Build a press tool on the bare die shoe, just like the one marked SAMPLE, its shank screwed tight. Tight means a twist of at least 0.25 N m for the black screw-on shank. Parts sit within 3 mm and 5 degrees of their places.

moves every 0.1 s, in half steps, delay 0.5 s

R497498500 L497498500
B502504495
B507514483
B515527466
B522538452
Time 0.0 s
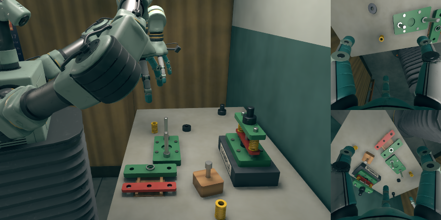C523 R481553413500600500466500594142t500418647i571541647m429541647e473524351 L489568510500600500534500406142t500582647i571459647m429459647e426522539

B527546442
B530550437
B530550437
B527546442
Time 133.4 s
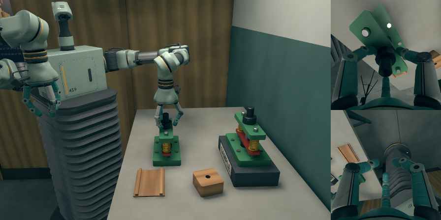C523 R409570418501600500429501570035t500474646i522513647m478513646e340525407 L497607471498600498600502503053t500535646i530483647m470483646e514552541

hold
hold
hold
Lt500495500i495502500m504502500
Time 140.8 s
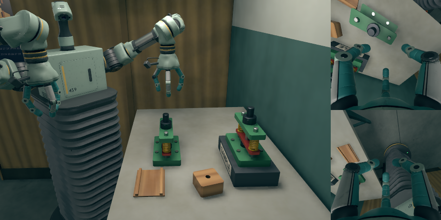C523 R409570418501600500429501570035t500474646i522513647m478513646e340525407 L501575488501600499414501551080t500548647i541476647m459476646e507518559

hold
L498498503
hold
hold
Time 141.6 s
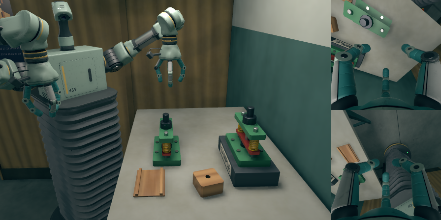C523 R409570418501600500429500570035t500474646i522513647m478513646e340525407 L503570496500600500414500551080t500548647i541476647m459476646e506515566

hold
hold
hold
hold
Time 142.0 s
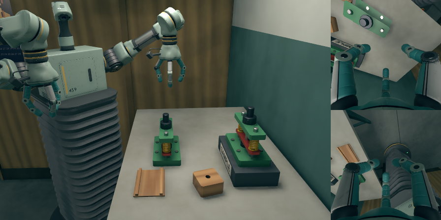C523 R409570418501600500429501570035t500474646i522513647m478513646e340525407 L503570496500600500414500551080t500548647i541476647m459476646e506515566

done
